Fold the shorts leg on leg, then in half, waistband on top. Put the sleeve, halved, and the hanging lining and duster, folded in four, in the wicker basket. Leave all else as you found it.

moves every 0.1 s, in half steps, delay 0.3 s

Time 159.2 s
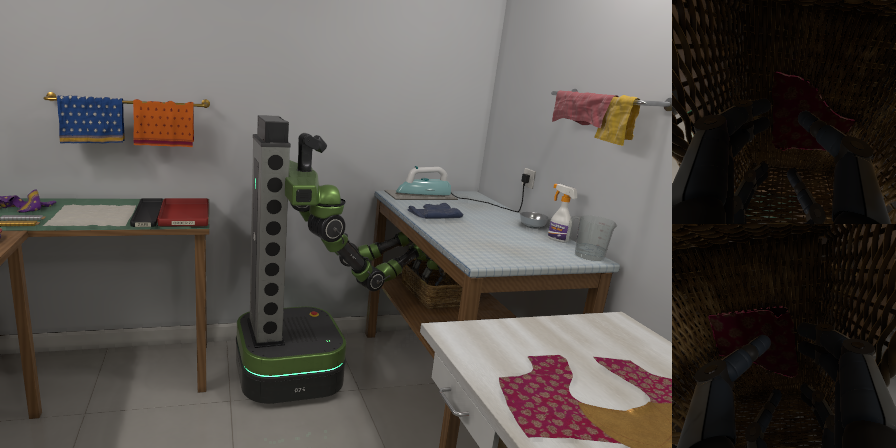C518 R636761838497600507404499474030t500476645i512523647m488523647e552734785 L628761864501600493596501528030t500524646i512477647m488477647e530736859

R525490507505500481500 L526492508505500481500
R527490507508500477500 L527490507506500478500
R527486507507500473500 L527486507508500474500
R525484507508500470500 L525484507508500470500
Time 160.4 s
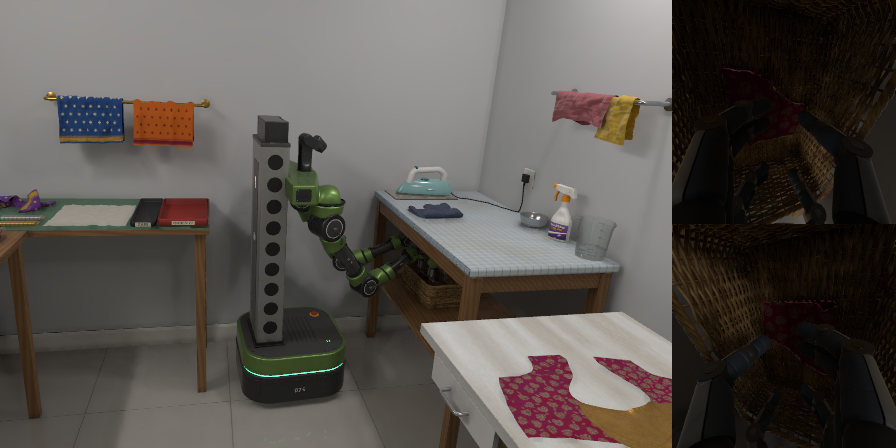C518 R646754841537591518412541476030t500476645i512523647m488523647e542743781 L638754867541591505588459526030t500524646i512477647m488477647e519744858

R495448499511500464500 L496448498509500463500
R495452499509500467500 L495452499509500467500
R489458497507500473500 L492458498507500473500
R484464496506500478500t500498500i500502500m500502500 L484464496506500478500t500502500i500498500m500498500
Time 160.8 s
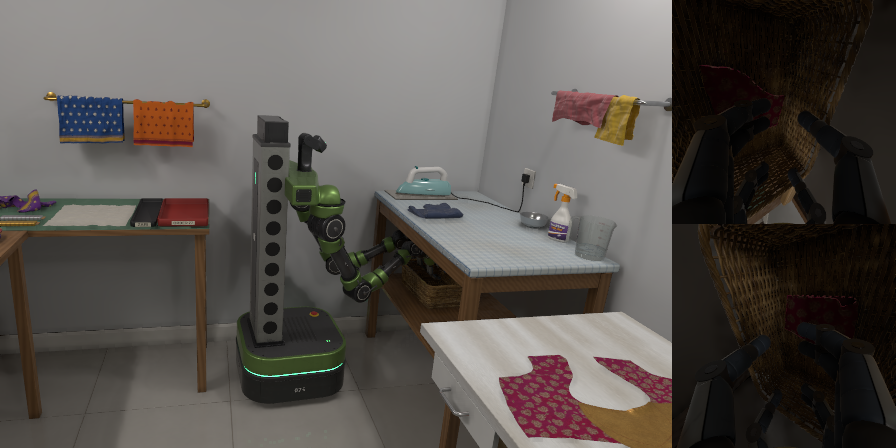C518 R645745841557579524424562480030t500476645i512523647m488523647e535747777 L638745867561579511576439522030t500524646i512477647m488477647e511748857

R469468490505500481500 L469466490505500481500
R455468486504500484500t500496500i500503500m500503500 L454468487504500484500t500503500i500496500m500496500
R440470484504500486500 L440470484505500485500
R431472480504500486500t500496500i500504500m500504500 L431472480504500486500t500503500i500497500m500497500
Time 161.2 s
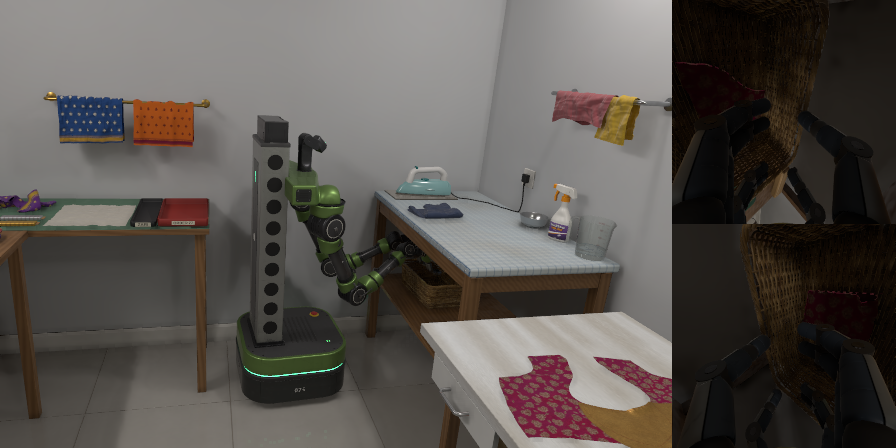C518 R644738840568568528434573483032t500475645i512524647m488524647e531750775 L636739867572568514565427519032t500525646i512476647m488476647e506751856

R424476476503500489500i500503500m500503500 L424478479503500489500i500498500m500498500
R424482472502500492500t500497500i500504500m500504500 L422482480502500492500t500503500i500497500m500497500
R426488471501500495500 L422488485501500495500t500503500i500497500
R429492469t500497500i500504500m500504500 L425490490t500503500i500497500m500497500
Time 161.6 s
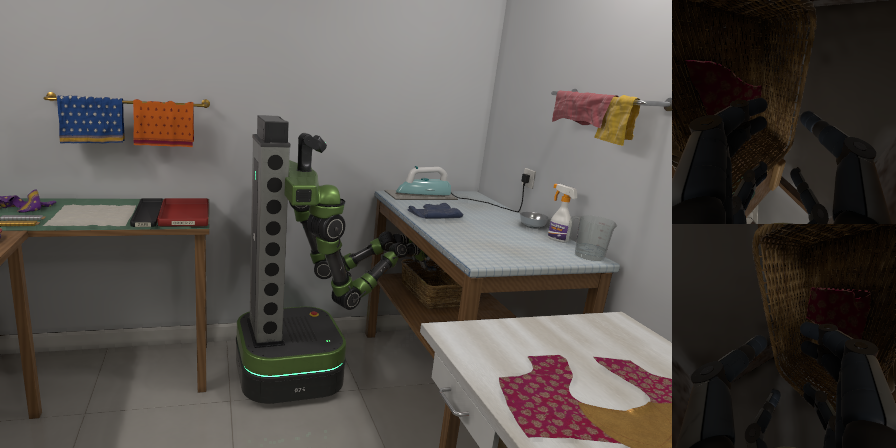C518 R634733837574561529441579484039t500471645i512527647m488527647e522754770 L627733864578561516559421517038t500528646i512473647m488473647e496755855

R435496466 L427496493t500503500i500497500m500497500
R436498465t500497500 L428498495t500503500i500497500m500497500
R438500464 L429500497
R439500461i500501500 L428500499
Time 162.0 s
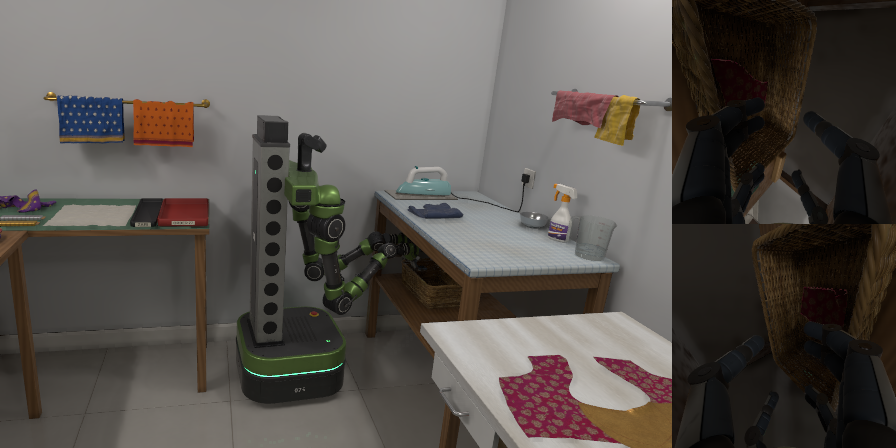C518 R622731832575558530443581485046t500468645i512531647m488531647e513757764 L614731861579559516556419517045t500532646i512470647m488470647e485757855

R438500460499500503500 L427502500499500503500
R438502460 L425502501
R439502459499500505500 L425502501499500505500
R442504459 L429504504
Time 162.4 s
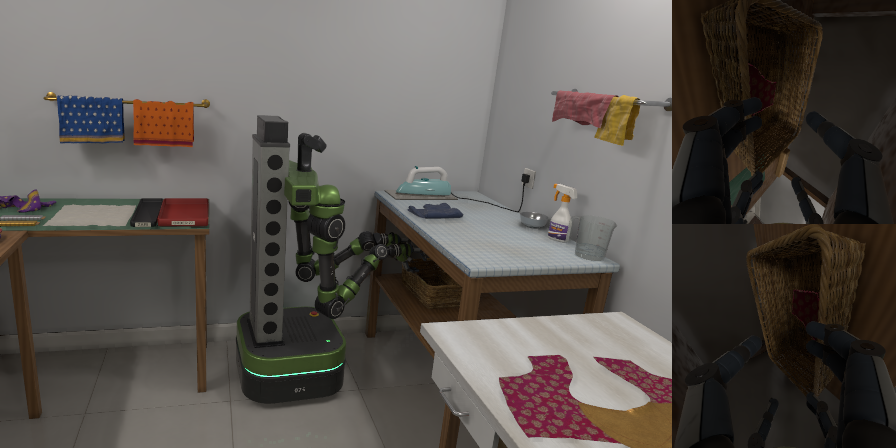C518 R612731826575558530443581485049t500466645i512533647m488532647e505759757 L602731860579559516556419517049t500534646i512468647m488468647e474759856

R449504463499500505500 L436504502499500505500
R453506467499500505500 L444506502499500505500
R462504473499500505500 L454504503499500505500
R469504478499500505500 L463502503499500505500
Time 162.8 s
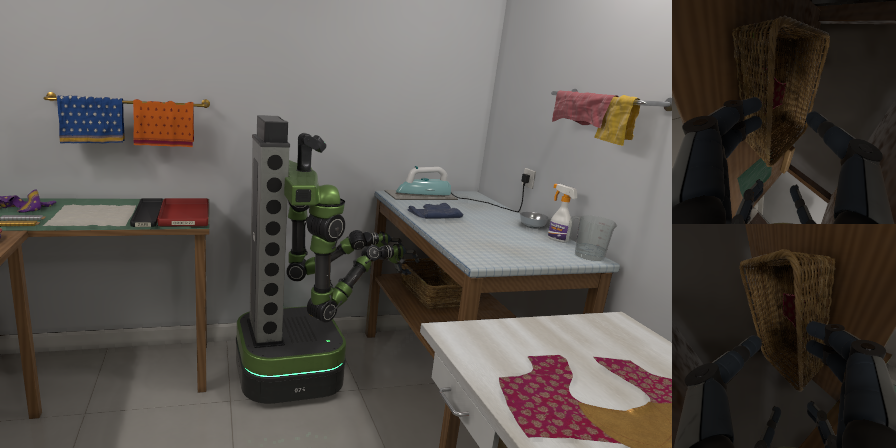C518 R603731820574560530442580485050t500466645i512533647m488532647e499759751 L591732861578560516558420517049t500534646i512467647m488468647e465759857

R479502484 L473502501
R487502489 L482502501
L491502500501500502500
L496500500
